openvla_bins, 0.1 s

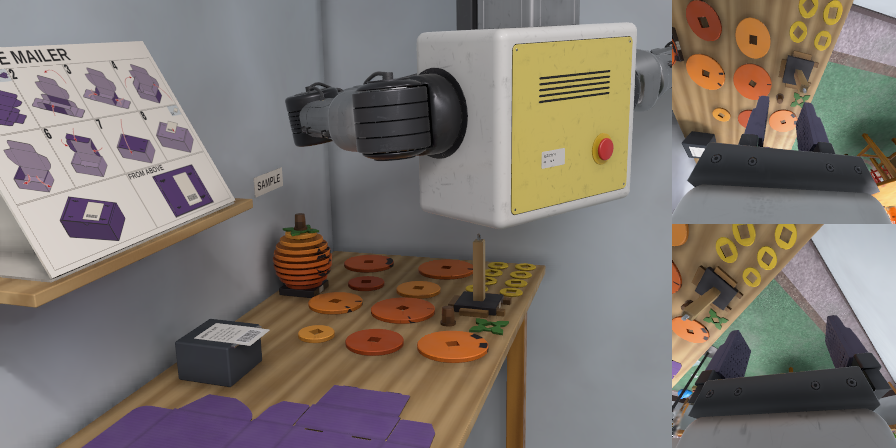R 468 -116 1717, 5 97 24, 82 -18 55, 94. L 252 -131 1641, 8 94 33, 93 4 -35, 36. Base. Camera 592, -5 -97 -24

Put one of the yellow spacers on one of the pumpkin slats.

126 136 128 128 116 125 174 128 128 128 128 128 128 98 128 128 128
